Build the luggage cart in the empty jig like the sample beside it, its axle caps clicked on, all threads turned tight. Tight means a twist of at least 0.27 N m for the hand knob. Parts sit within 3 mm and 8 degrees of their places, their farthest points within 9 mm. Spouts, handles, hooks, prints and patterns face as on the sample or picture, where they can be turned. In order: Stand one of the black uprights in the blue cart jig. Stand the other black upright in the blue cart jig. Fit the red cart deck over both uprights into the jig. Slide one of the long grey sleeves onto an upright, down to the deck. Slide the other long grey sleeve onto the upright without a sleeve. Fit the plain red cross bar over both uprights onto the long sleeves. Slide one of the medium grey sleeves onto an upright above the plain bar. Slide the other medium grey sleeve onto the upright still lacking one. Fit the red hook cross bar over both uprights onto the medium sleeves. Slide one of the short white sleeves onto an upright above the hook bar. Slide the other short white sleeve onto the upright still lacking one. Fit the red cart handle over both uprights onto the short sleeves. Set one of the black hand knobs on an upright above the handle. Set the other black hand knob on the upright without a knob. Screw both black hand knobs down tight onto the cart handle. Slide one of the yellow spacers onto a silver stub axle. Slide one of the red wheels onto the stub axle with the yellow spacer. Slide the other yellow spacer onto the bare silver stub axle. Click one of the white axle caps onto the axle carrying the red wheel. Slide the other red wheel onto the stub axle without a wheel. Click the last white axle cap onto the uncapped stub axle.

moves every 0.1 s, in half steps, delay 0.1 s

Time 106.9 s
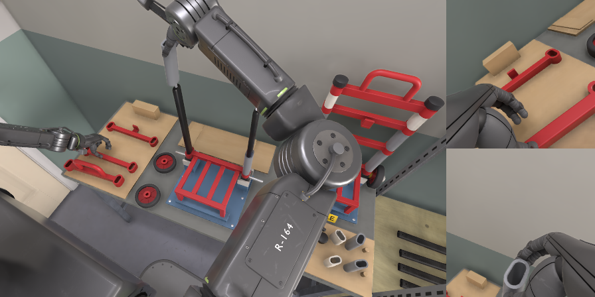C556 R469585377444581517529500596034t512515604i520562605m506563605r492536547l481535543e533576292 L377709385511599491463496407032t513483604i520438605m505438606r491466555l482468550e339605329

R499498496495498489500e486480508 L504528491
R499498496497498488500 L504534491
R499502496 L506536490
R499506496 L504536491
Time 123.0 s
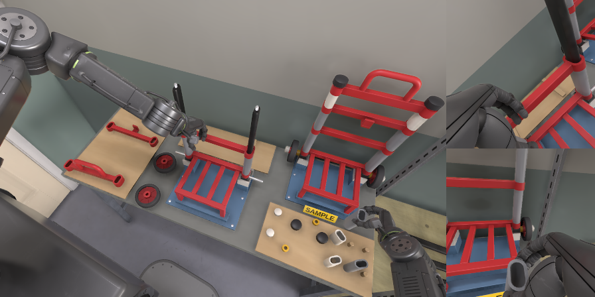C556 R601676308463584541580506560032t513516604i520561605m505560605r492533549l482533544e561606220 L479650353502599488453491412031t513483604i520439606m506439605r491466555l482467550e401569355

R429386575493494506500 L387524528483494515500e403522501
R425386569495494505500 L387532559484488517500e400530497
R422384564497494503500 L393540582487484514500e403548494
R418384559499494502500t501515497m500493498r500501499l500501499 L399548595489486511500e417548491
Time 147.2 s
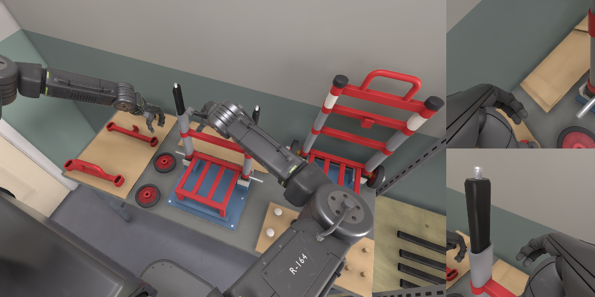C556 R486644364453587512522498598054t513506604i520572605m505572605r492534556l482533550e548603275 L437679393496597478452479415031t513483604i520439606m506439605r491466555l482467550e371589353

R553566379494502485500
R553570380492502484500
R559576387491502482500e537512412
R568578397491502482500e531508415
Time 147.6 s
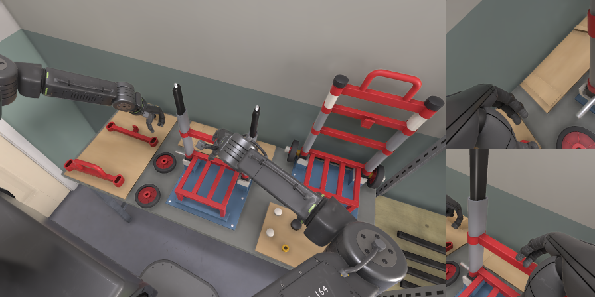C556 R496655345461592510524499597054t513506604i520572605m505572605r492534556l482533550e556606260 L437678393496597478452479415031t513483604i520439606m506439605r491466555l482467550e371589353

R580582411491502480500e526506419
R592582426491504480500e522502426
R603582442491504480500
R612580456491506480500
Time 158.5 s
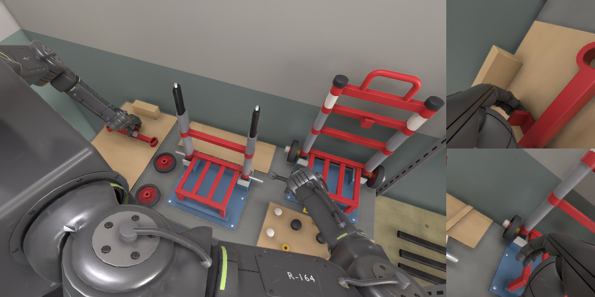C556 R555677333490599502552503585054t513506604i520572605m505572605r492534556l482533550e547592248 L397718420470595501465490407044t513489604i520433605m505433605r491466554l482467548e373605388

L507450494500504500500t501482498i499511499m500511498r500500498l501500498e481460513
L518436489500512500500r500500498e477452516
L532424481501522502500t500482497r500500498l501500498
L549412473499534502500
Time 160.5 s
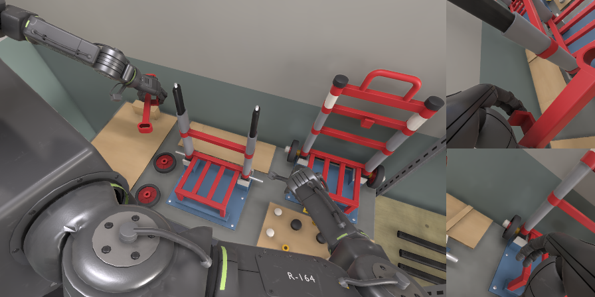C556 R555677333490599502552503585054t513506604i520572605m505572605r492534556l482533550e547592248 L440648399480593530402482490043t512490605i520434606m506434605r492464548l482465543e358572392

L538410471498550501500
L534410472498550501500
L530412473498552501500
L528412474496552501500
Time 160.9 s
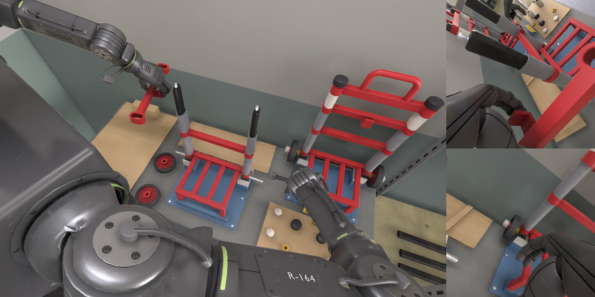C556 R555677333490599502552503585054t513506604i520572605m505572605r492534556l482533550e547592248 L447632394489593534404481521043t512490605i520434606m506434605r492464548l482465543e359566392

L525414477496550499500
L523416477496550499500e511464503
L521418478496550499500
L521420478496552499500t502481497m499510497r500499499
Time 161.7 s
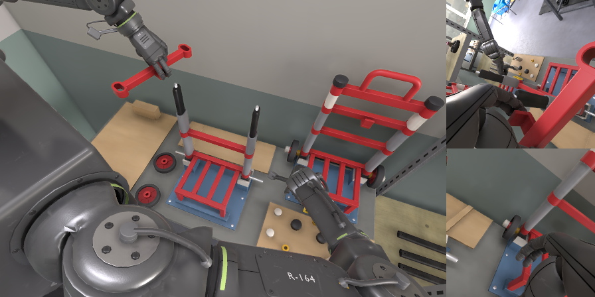C556 R555677333490599502552503585054t513506604i520572605m505572605r492534556l482533550e547592248 L456607387508595530431484570043t514490605i520434606m505434605r492464547l482465543e364557394

L534444470498552499500
L537450469498550499500
L541456466498550499500
L545462465496550499500e574478516
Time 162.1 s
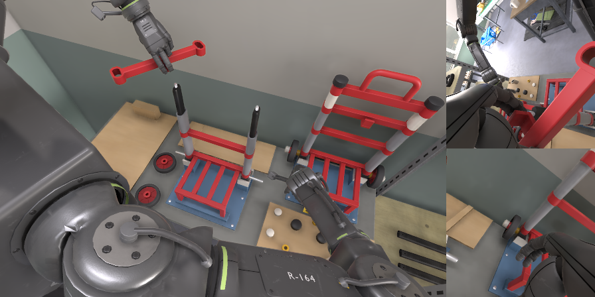C556 R555677333490599502552503585054t513506604i520572605m505572605r492534556l482533550e547592248 L461599383516595526450485585043t514490605i520434606m505434605r492464547l482465543e370554396

L549470464498552499500e578472513
L554476461498550499500t500481497m500509498e586474511
L558484460498550499500e591484509
L563492457498550499500e597494508
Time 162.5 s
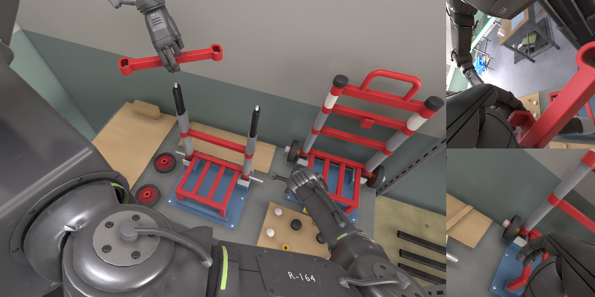C556 R555677333490599502552503585054t513506604i520572605m505572605r492534556l482533550e547592248 L471595376523596518479487597043t513490605i520434606m505434605r492464547l482465543e385550399

L565498456497550497500e604502504
L569504455497550497500e605504499
L569510455497550497500e606510495
L565516456497548497500e601512490
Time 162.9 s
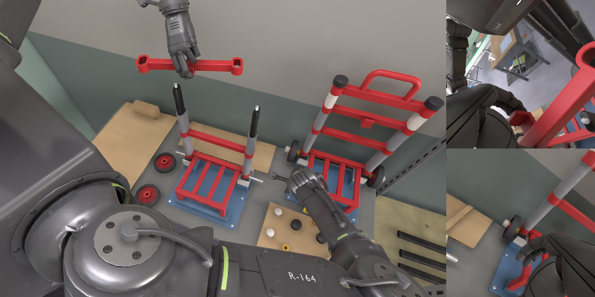C556 R555677333490599502552503585054t513506604i520572605m505572605r492534556l482533550e547592248 L481595370528596510504489599043t513490605i520434606m505434605r492464547l482465543e397550399

L560520459497544497500e595510485
L549528466497538497500e582506482
L538538473499528498500e566508485
L522544482499520498500e545514490
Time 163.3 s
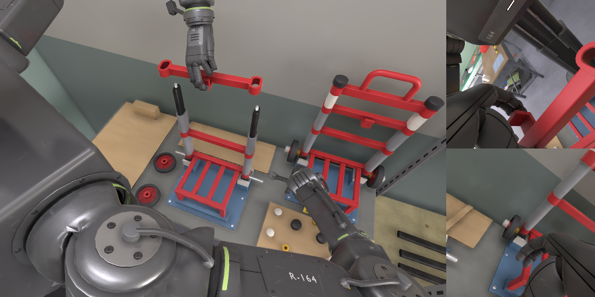C556 R555677333490599502552503585054t513506604i520572605m505572605r492534556l482533550e547592248 L492599363530595500529490595043t513490605i520434606m505434605r492464547l482465543e415551397

L510542491e526514495
L501530496e512514499
L496516499t499481497
L496506499
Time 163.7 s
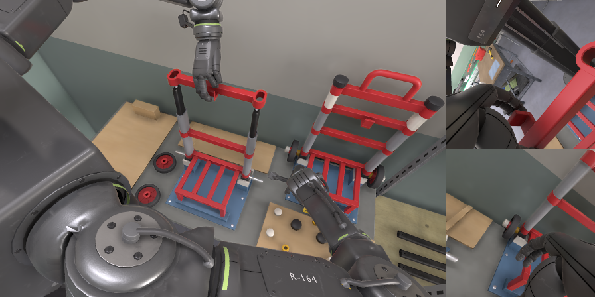C556 R555677333490599502552503585054t513506604i520572605m505572605r492534556l482533550e547592248 L494605362530595499534490594043t513490605i520434606m505434605r492464547l482465543e418553396

hold
hold
hold
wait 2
L494498500
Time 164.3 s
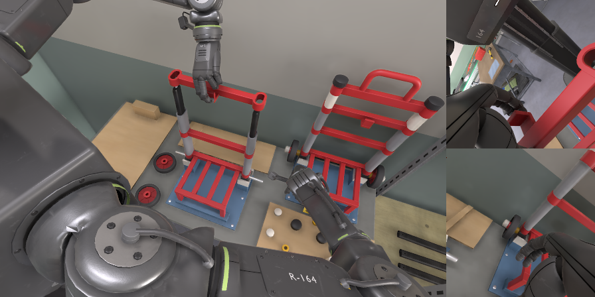C556 R555677333490599502552503585054t513506604i520572605m505572605r492534556l482533550e547592248 L493606362531595499534490594043t512490604i520434606m505434605r492464547l482465543e418553396

hold
Lt502481497i498509498m500510497
hold
hold
L494502500500498500500
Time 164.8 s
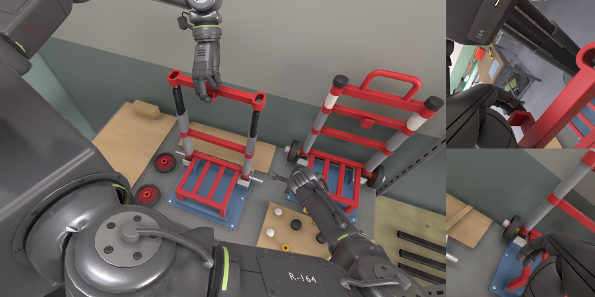C556 R555677333490599502552503585054t513506604i520572605m505572605r492534556l482533550e547592248 L493606362531595499534490594043t513490605i519434605m505434605r492464547l482465543e418553396

L494508500
L494512500
L494512500500498500500
L496514501
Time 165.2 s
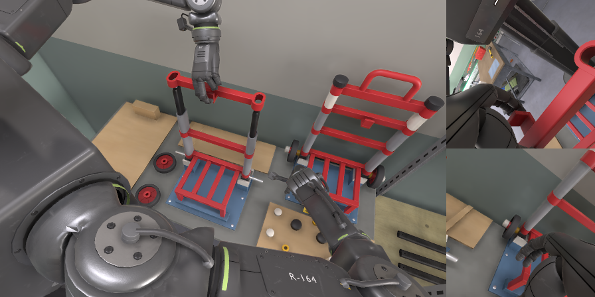C556 R555677333490599502552503585054t513506604i520572605m505572605r492534556l482533550e547592248 L493607362530595499533490594043t513490605i519434605m505434605r492464547l482465543e418554397

L496516501
L496518501
L496518499
L496516499
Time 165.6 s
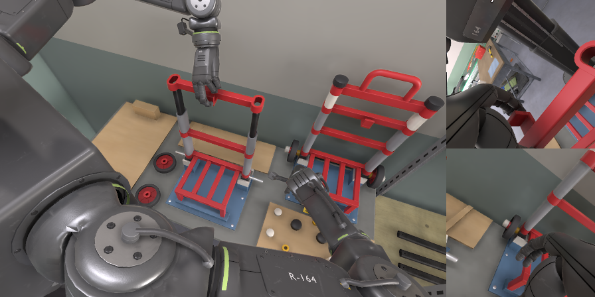C556 R555677333490599502552503585054t513506604i520572605m505572605r492534556l482533550e547592248 L493610362530595499532490594043t513490605i519434605m505434605r492464547l482465543e418555397

L496516499
hold
hold
L498500499
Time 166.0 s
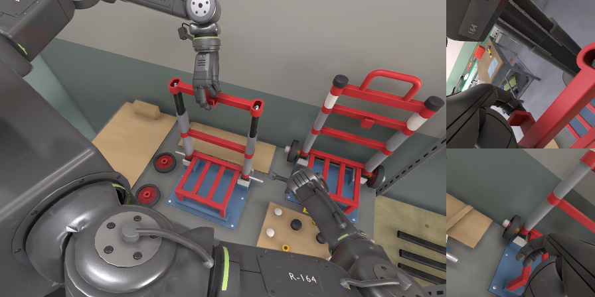C556 R555677333490599502552503585054t513506604i520572605m505572605r492534556l482533550e547592248 L493613362530595499532490594043t512490605i519434605m505434605r492464547l482465543e418557397

hold
hold
L496510499
L496524499e504506499
L496548499501500502500
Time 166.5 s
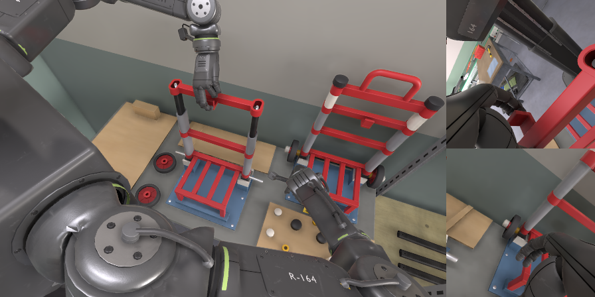C556 R555677333490599502552503585054t513506604i520572605m505572605r492534556l482533550e547592248 L493613362530595499532490594043t512490605i519434605m505434605r492464547l482465543e418558397

L498568499
L498582499502500501500
L498586499502500501500e514540498
L496578499
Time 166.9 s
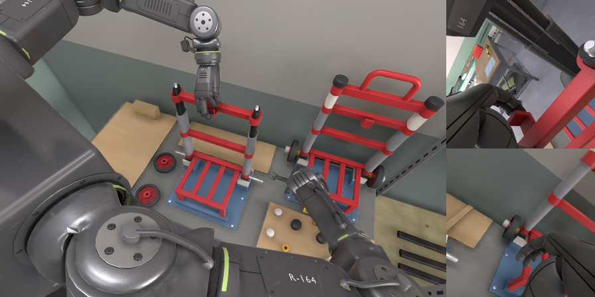C556 R555677333490599502552503585054t513506604i520572605m505572605r492534556l482533550e548592248 L493623362529596500532491594043t512490605i519434605m505434605r492464547l482465543e419562397

L496564499502500501500
L496546499
L496530499
L496516499
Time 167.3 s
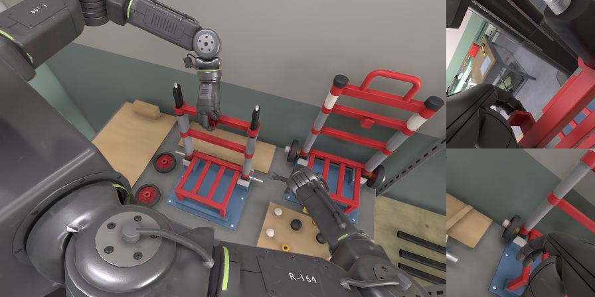C556 R555677333490599502552503585054t513506604i520572605m505572605r492534556l482533550e547592248 L493635362528596501533490594043t512490605i519434605m505434605r492464547l482465543e422568396

hold
hold
Lt500481497i500508499
hold
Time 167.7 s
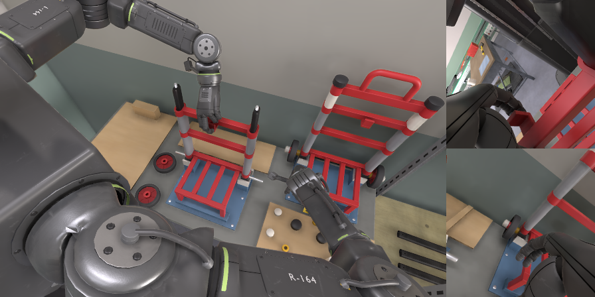C556 R555677333490599502552503585054t513506604i520572605m505572605r492534556l482533550e547592248 L493636362529596501533489594043t512490604i519435605m505435605r492464547l482465543e421568396

hold
Lt500490499i500504500m500505499
L496498499t501500500i499500500m500501500
Lt500501500i500499500m500499500
Lt500501500i500498500m500498500
Lt500501500i500498500m500498500
Lt500502500i500497500m500497500
Lt500506500i500492500m500492500r500502502l500501503
Lt501504500r500501503
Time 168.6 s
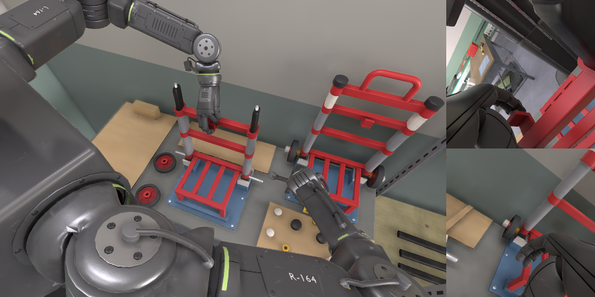C556 R555677333490599502552503585054t513506604i520572605m505572605r492534556l482533550e548592248 L492636362528596501533489594050t512494604i519431605m505431605r492464547l482465543e421568397

Lr500502506l500502505
L498496501r500500504
L494486500r500500502l500500502
L489472499r500500502l501500501
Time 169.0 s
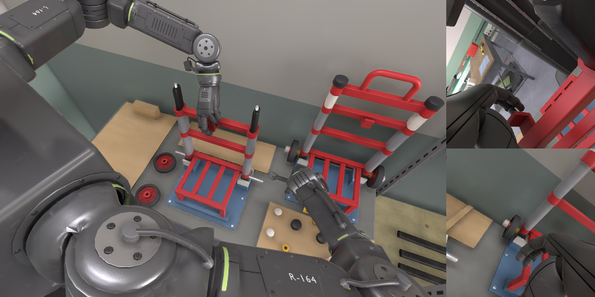C556 R555677333490599502552503585054t513506604i520572605m505572605r492534556l482533550e548592248 L492636362528596501533489594060t513497604i520425605m505425605r492466552l482467548e421568397

L482456494499498498500l501500501e481472505
Re500502506 L477448490497496497500
L474452478491490496500r500500502l500500501
L470462466485482498500l500500501
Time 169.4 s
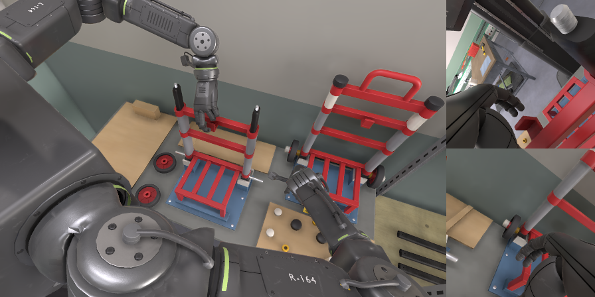C556 R555677333490599502552503585054t513506604i520572605m505572605r492534556l482533550e548592248 L490629361530596501531490594060t513497604i520425605m505424605r492466554l482467549e417563398

L469480452477474498500
L468490440472466497500
L468500434468464496500
L469506430467462494500
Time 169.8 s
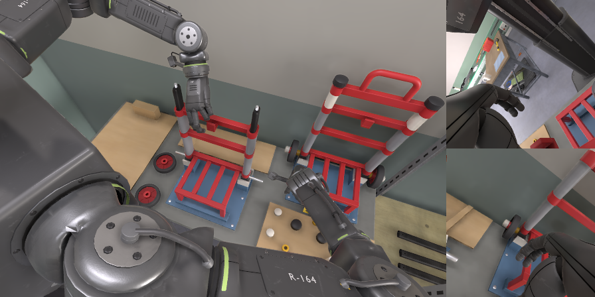C556 R555677333490599502552503585054t513506604i520572605m505572605r492534556l482533550e547592248 L486626355531595495520499598060t513497604i520425605m505424605r492466555l482467550e412563399

L470512431467462494500
L469516436467460494500
L467520447467460494500
L464522458467460494500e440542501
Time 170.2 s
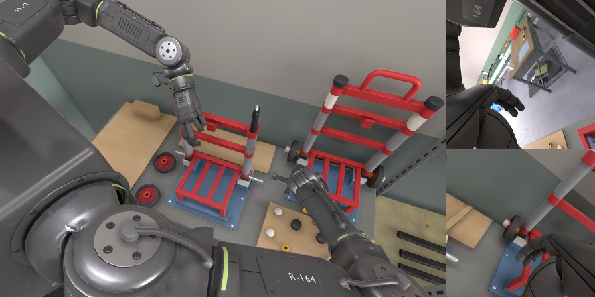C556 R555677333490599502552503585054t513506604i520572605m505572605r492534556l482533550e547592248 L482628343537592485496518598060t513497604i519425605m505424605r492466555l482467550e401570401

L464526472469458494500e434542499
L460530484471458493500e426546495
L459534494471458493500e419552490
L459534502473458493500e411558484
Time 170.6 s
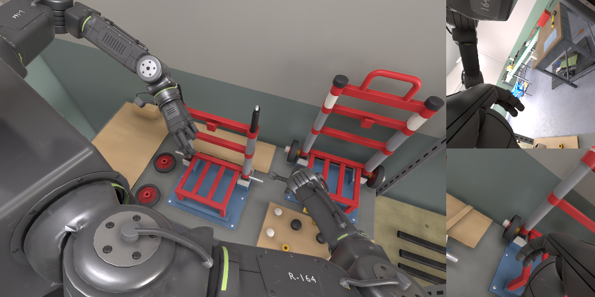C556 R555677333490599502552503585054t513506604i520572605m505572605r492534556l482533550e547592248 L477631338543588479477533592060t513497604i519425605m505424605r492466555l482467550e393575401

L457536511473456493500e402564474
L458538519475456492500
L456542528475456492500
L456544536478456493500
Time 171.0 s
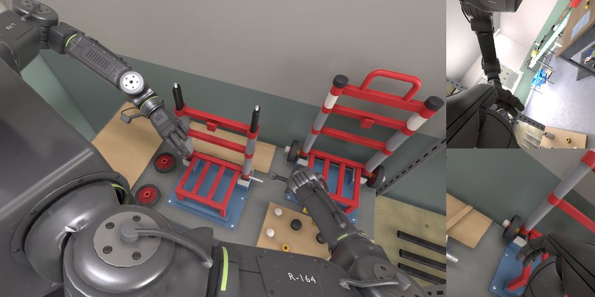C556 R555677333490599502552503585054t513506604i520572605m505572605r492534556l482533550e547592248 L470638340553582478456549576060t513497604i519425605m505424605r492466555l482467550e373588396

L454546545478454493500
L454548552478454493500e390570413
L451550556478454493500e396566403
L450550561478454493500e407560398
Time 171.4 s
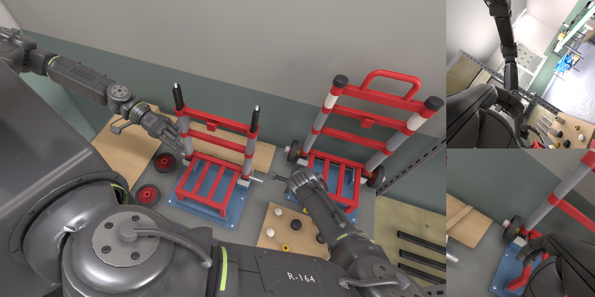C556 R555677333490599502552503585054t513506604i520572605m505572605r492534556l482533550e547592248 L464644347561577482442559556060t513497604i519425605m505424605r492466555l482467550e356599383

L450552563478454495500e419554395
L451552567478454495500e433554394
L452552570478452495500e444554391
L453554572478452495500e456556389
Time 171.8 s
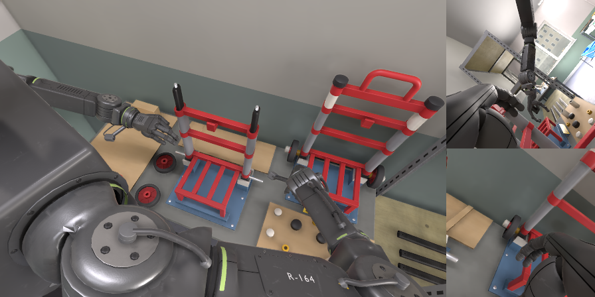C556 R555677333490599502552503585054t513506604i520572605m505572605r492534556l482533550e547592248 L457652358567573488433566532060t513497604i519425605m505424605r492466555l482467550e344607367

L454554576476452496500e471556392
L454554578477454498500e486556398
L456554584475454498500e500554407
L460556591473454501500e514554420
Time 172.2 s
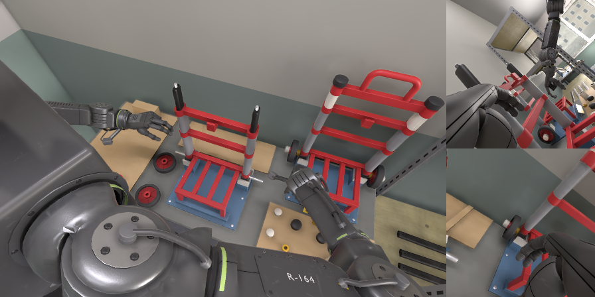C556 R555677333490599502552503585054t513506604i520572605m505572605r492534556l482533550e547592248 L449661371570571496429570506060t513497604i519425605m505424605r492466555l482467550e340616351

L464556600470456504500e525554440
L468558608469458506500e536550464
L474556614468464511500e544544493
L481552615470468510500e546532519
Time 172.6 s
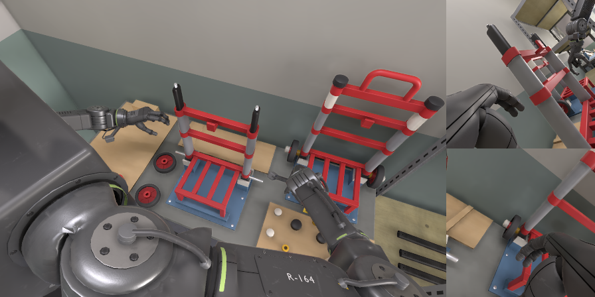C556 R555677333490599502552503585054t513506604i520572605m505572605r492534556l482533550e547592248 L443670388569573501429567478060t513497604i519425605m505424605r492466555l482467550e345623343

L486544605471474510500e541520537
L488536588477480508500
L492526564483486507500
L495516545489490505500
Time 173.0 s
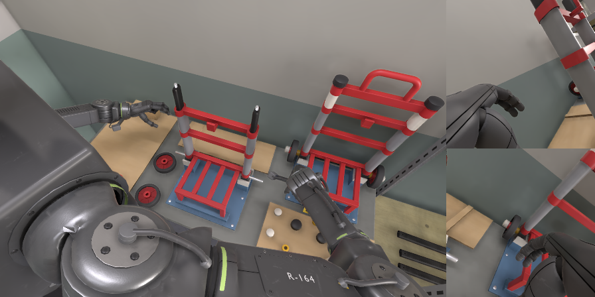C556 R555677333490599502552503585054t513506604i520572605m505572605r492534556l482533550e547592248 L440677404565576499431559459060t513497604i519425605m505424605r492466555l482467550e351626349

L498508523
L499502511
hold
hold
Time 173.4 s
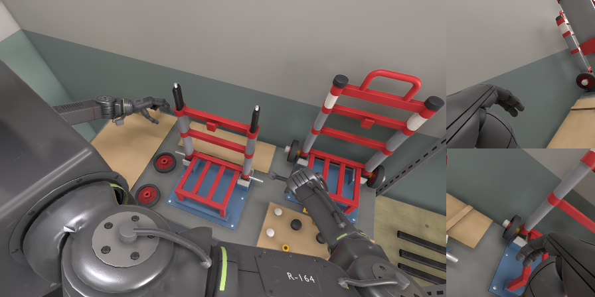C556 R555677333490599502552503585054t513506604i520572605m505572605r492534556l482533550e547592248 L440679409564577498431556454060t513497604i519425605m505424605r492466555l482467550e352626351

hold
hold
hold
L501500496
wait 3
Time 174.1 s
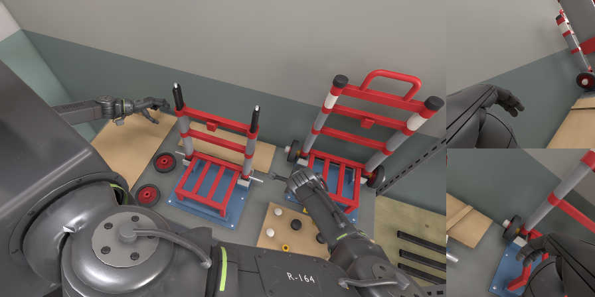C556 R555677333490599502552503585054t513506604i520572605m505572605r492534556l482533550e547592248 L440679408564577499431556454060t513497604i519425605m505424605r492466555l482467550e352626351

hold
B497497504
B489488513
B478476525
B468465536
